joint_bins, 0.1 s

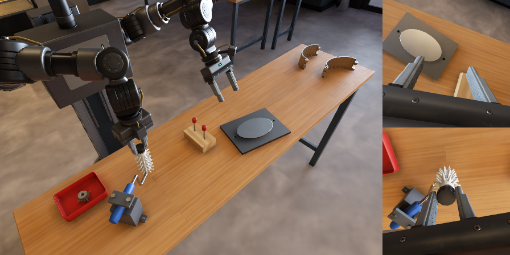R joints 120 0 -115 75 -74 35 158, 570 -48 168, 0 0 -100, -10 99 0, 31. L joints 126 43 -114 113 -71 -10 -16, 602 319 206, 58 6 -81, 11 -99 0, 75. Torso joints 675. Camera 1062 -208 747, -55 42 -72, 64 77 -5

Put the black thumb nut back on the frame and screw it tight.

132 127 122 131 136 132 94 95 128 128 128 128 128 128 128 174 128
